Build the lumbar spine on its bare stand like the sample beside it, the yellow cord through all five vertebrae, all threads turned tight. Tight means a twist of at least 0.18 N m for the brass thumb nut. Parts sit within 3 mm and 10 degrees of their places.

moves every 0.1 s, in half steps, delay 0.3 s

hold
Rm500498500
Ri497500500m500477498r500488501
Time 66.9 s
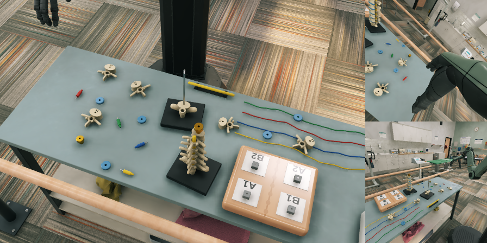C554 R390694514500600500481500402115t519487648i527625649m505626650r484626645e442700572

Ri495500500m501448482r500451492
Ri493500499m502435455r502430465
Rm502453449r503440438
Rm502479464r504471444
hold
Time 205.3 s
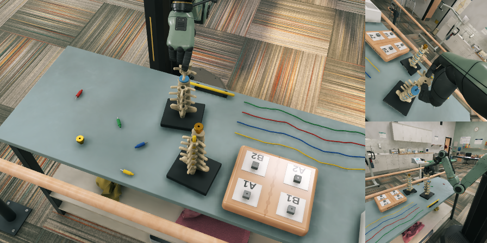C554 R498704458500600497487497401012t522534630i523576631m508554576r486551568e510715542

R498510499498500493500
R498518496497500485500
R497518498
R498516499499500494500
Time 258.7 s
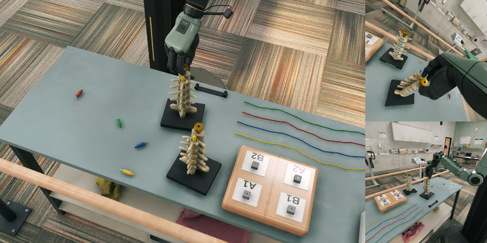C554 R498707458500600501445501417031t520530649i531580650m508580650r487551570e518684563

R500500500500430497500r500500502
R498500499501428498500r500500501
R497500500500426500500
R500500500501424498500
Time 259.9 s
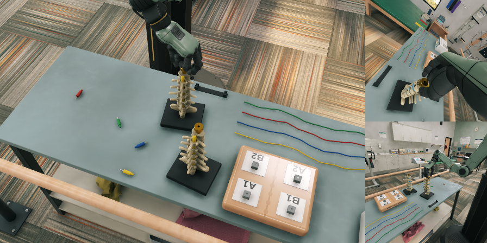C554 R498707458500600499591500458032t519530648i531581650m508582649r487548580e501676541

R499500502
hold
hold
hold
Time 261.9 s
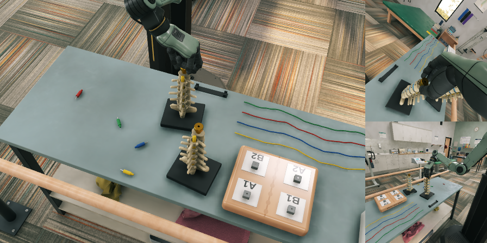C554 R498708458500600500596500472023t519534648i531575650m508576650r487548580e500674537

R502502501500544503500i499496499m499496499
R500502500500568503500t501508498r500500497
R500502500500582500500t502510497m500495498r500501497
R500502500498586499500i499495499m500495498r500501497
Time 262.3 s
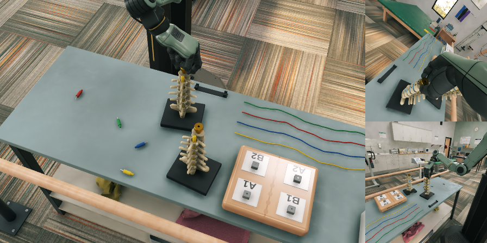C554 R498708458500600501594500465020t519536648i531575650m508575650r487548575e501675539

R500502500499584502500r500501497
R500502500499578502500r500501497
R501502498499574502500
R501500498499572502500
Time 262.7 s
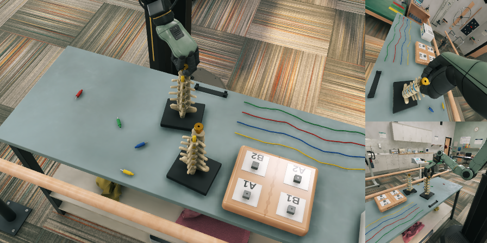C554 R498708458500600501560501420019t519536648i530575650m508575649r487549571e507681553

R500500500499570502500r500502499
R500500500499568502500
R501500498500568503500
R500502497500568503500
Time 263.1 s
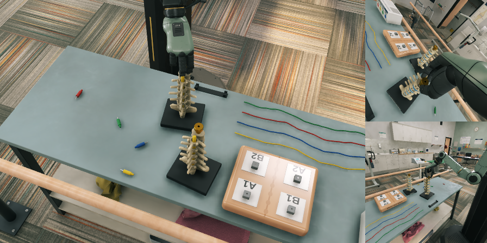C554 R498708458500600501506501400019t519536648i530575650m508575649r487550568e514684563

R498502499499568502500
R498500499500568500500
R500500497500572500500
R500502497502576501500
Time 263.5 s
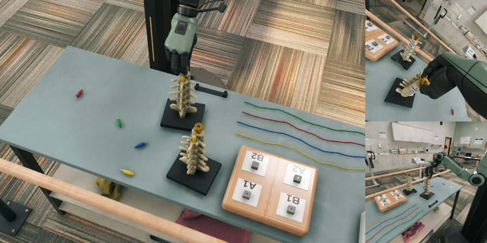C554 R498708458500600501455500410019t519536648i530574650m508574649r487552567e517685565

R498500499502578501500
R498500499502584501500
R498500499503578500500
R498500499503546500500
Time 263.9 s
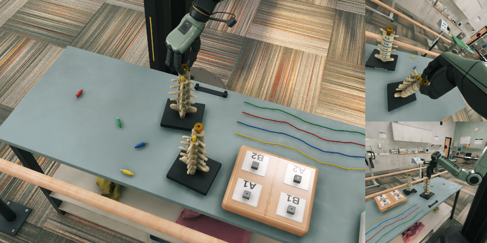C554 R498708458500600500415500447019t519535648i530574650m508574649r487552567e520683558

R498500499503516500500
hold
hold
R498498499500486500500t501508498i500498499m500497499
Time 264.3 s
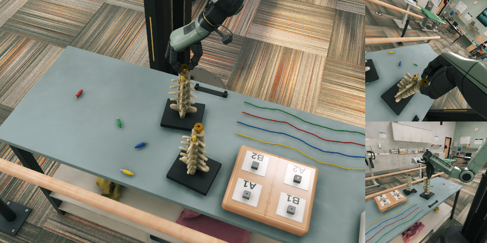C554 R498708458500600500400500495019t518535648i530574650m508574649r487552567e522679545

R498494499500468500500t500502500i500499500m500499500
R497494500501444498500t500499500i500501500m500501500
R497496500501422498500
R499500502500416497500i500501500m500501500
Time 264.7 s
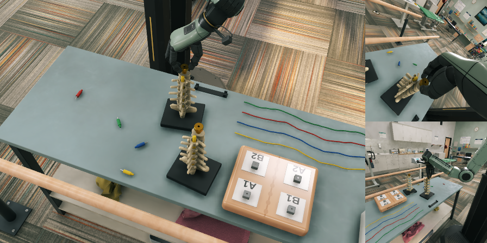C554 R498708458499600500400499493019t519535648i530574650m508574649r487552567e522679545

R500500503498418499500t499500500i500501500m500502500
R499500502498422499500t499497500i500504500m500504500
R500502500500426500500t499496500m500504500
R500502500498430499500
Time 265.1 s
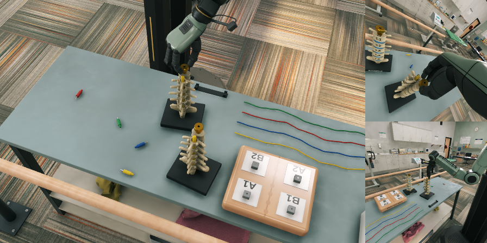C554 R498707458500600501416501445023t519533648i530575650m508575649r487552567e520683557

R502500501498430499500t501500500i500503500m500502500r500498504
R500498500498430499500m500502500r500499506
R500500500501432498500r500499506
R500500500501430498500r500499507
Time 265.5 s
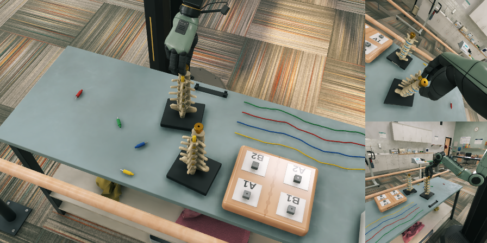C554 R498708458499600501458501409030t518530649i530579650m508579649r487552567e517685565

R500500500500428497500
R500502500500426497500r500498505
R500500500501422498500
R497498500501418498500
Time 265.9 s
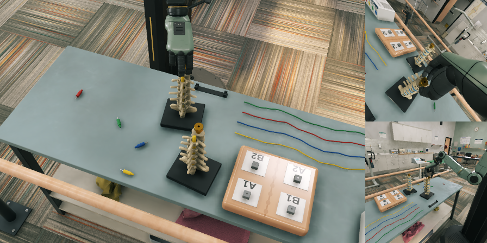C554 R498707458499600501510501401031t519531649i530581650m508581649r487550575e514684562

R497498500501414498500
R500500500501412498500
R500500500501426498500
R500502500501448498500
